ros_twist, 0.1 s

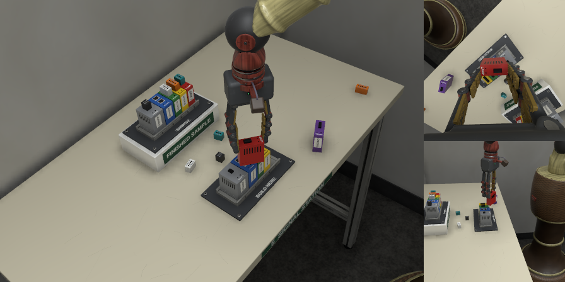R 608 236 1066, 1 1 -100, 75 67 1, 55. Camera 245 895 1842, 40 -57 -72, -86 -50 -8

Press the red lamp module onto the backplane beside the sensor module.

twist: {linear: {x: 0.005, y: -0.165, z: -0.001}, angular: {x: 0.02, y: 0.00, z: -1.33}}
gripper: {position: 0.047}
